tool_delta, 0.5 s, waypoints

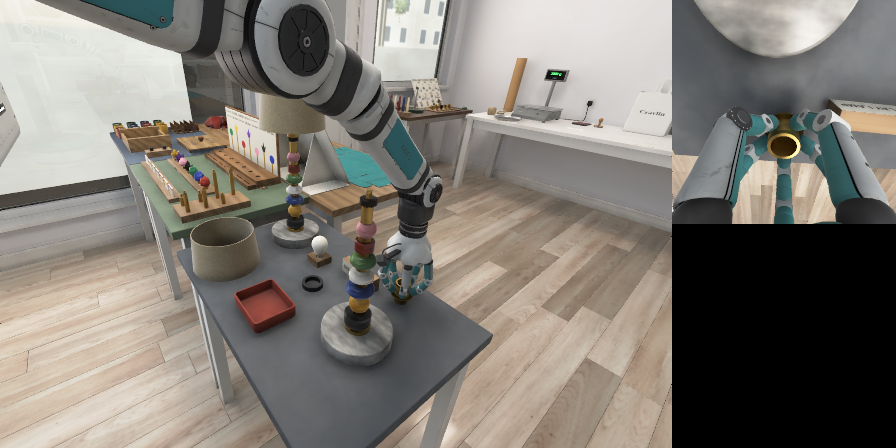R 177 484 593, 0 100 -1, 20 1 98, 33, tips 0 -25 146, 23 -7 146, 14 19 146, -14 20 146, -23 -7 146. Base. Camera 528, 2 48 88, 100 -4 0

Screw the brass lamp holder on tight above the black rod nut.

R497504461500500500485t500504498i491503496m495494497r504494497l508503496 B500501500
